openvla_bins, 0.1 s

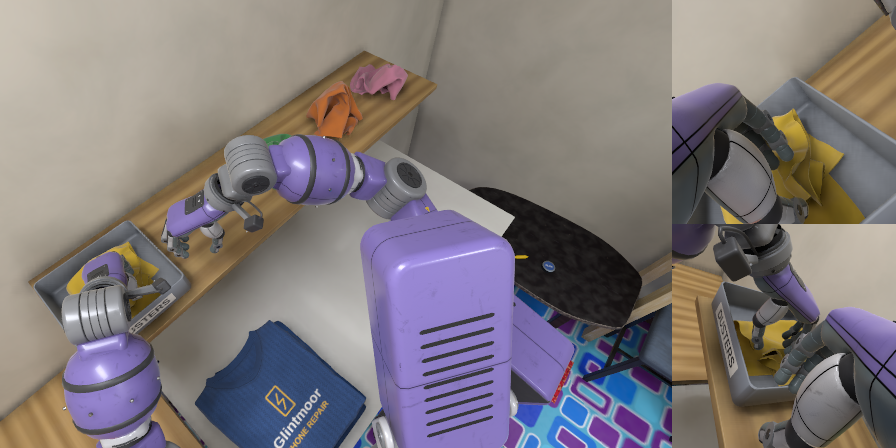R -254 46 658, -14 57 81, -97 8 -23, 36, tips 15 21 124, 21 72 125, 4 72 125, -13 72 122. L -402 116 699, -12 40 91, 60 76 -26, 35, tips 15 -22 124, 21 -72 125, 4 -72 125, -12 -73 122. Base. Camera 1826, 0 -56 -83

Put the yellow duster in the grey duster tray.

128 128 128 128 128 128 96 128 128 128 128 128 128 128 128 128 128 128 128 128 128 129 128 128 128 94 128 128 128 128 128 128 128 128 128 128 128 128 128 128 128
